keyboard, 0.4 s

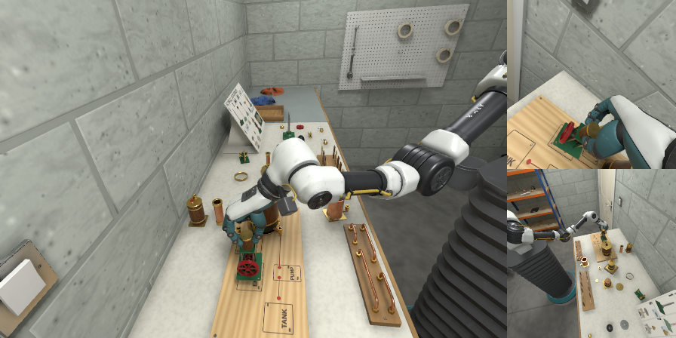R -41 431 398, 0 100 0, -100 0 7, 21, tips 14 29 124, 23 62 125, 5 67 125, -10 43 56, -22 41 51. Base. Camera 592, -3 52 85, 100 6 0

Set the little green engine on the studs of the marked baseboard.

> a1 f12 w1 x14 middle 1 -1 -1
